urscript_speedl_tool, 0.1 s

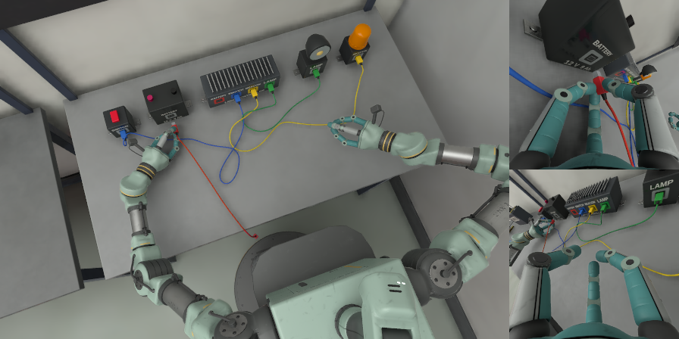R 272 989 400, -78 44 45, 57 80 20, 20, tips 0 -31 147, 10 6 146, -10 5 146. L -263 1097 415, 42 22 88, 19 -97 15, 6, tips 0 22 146, 5 -2 146, -6 -2 146. Base. Camera 1129, 2 97 25, 100 -2 0

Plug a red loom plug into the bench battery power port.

speedl(in_tool([-0.001, 0.003, 0.004, 0.00, 0.00, 0.00]), a=5) # right
rq_move(219) # right
set_thumb([0.000, 0.000, 0.000]) # right
set_index([0.000, 0.000, 0.000]) # right
set_middle([0.000, 0.000, 0.000]) # right
speedl(in_tool([0.025, 0.003, 0.032, 0.00, 0.00, 0.00]), a=5) # left
rq_move(231) # left
set_thumb([0.000, 0.000, 0.000]) # left
set_index([0.000, 0.000, 0.000]) # left
set_middle([0.000, 0.000, 0.000]) # left
set_base([0.000, 0.000, 0.00])
